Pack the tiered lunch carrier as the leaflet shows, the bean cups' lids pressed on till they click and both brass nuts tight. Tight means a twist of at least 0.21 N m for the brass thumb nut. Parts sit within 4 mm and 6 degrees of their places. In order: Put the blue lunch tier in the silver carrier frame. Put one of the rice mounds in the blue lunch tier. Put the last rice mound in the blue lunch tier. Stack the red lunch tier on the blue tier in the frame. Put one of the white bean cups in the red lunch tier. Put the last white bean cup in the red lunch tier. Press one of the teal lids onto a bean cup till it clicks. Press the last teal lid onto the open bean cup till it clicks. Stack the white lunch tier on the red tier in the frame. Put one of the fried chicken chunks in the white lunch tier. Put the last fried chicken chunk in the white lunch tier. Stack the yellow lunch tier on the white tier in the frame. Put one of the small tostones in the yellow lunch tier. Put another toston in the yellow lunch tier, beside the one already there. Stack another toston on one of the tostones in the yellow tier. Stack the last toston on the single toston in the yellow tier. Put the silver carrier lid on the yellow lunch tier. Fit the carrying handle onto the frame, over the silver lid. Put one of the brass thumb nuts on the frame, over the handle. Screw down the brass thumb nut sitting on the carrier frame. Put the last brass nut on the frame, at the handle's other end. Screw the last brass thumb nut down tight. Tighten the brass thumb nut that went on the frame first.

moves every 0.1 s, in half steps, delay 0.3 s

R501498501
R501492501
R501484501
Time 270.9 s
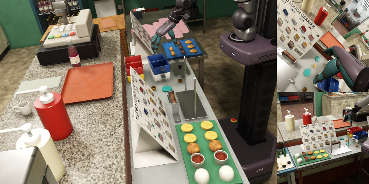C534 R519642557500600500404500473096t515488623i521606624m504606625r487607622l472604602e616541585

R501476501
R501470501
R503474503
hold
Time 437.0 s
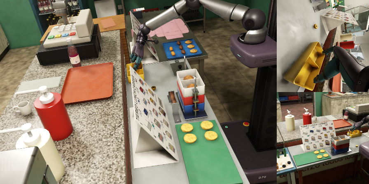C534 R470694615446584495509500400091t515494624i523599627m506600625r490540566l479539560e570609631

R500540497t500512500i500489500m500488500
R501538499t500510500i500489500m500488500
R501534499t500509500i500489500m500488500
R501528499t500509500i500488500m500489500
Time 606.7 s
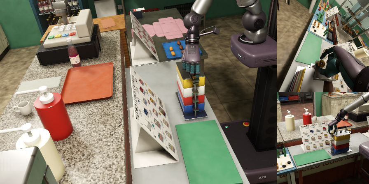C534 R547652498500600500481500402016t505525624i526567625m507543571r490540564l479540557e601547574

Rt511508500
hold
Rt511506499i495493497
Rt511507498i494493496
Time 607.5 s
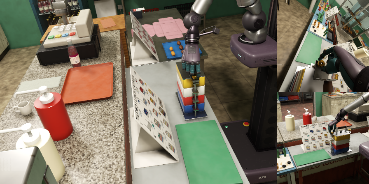C534 R547652498500600500481500402004t504532625i527559625m507543571r490540564l479540557e601547574

Rt510512496
Rt504499500i496501500
Rt503496500i498504500
Rt501495500i498505500
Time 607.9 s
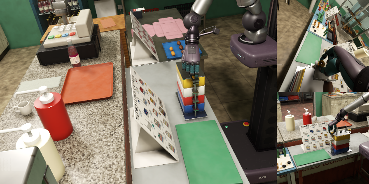C534 R547652498500600500481500402010t512528625i519563625m507543571r490540564l479540557e601547574

Rt498496499i501504499
Rt491499500i508501500
Rt484504500i514497500
Rt484508500i516493500
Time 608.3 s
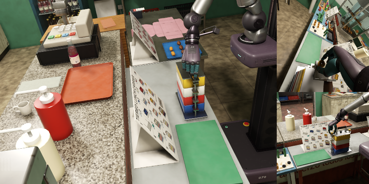C534 R547652498500600500481500402016t517525624i515567626m507543571r490540564l479540557e601547574

Rt490509500i509492500
Rt500510500i501490499
Rt508512499i494488497
Rt510512498i492488496
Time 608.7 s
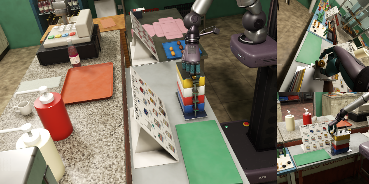C534 R547652498500600500481500402013t502526624i529566625m507543571r490540564l479540557e601547574

Rt510507499i494492497
Rt511506499
Rt512506499i495493497
Rt512507498i493493496
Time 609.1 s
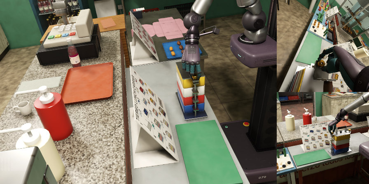C534 R547652498500600500481500402001t501534624i529558625m507543571r490540564l479540557e601547574

Rt513508497i493493496
Rt513509497i493492496
Rt512511497i494490497
Rt511512497i495489497
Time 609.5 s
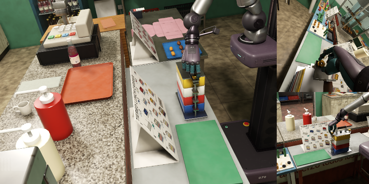C534 R547652498500600500481500402006t504531624i526560625m507543571r490540564l479540557e601547574

hold
Rt503498500i498502500
Rt501495500i499505500
Rt500495500
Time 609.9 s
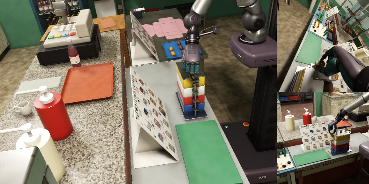C534 R547652498500600500481500402011t514528624i517564625m507543571r490540564l479540557e601547574

Rt494497500i506503500
Rt487501500i513498500
Rt483506500i516494500
Rt487509499i512492499
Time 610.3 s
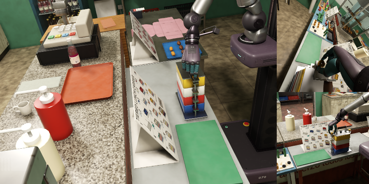C534 R547652498500600500481500402017t517524625i515568625m507543571r490540564l479540557e601547574

Rt496510499i504491499
Rt505511499i496489498
Rt509512499i492487497
Rt511508500i494491497
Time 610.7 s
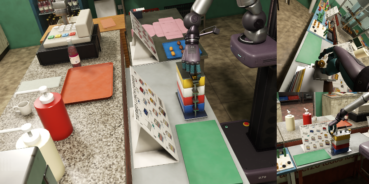C534 R547652498500600500481500402011t500528625i531564625m507543571r490540564l479540557e601547574

Ri495492497
Rt511507499i494493497
R503500503t512507498i493493496
Rt513508497i493492496
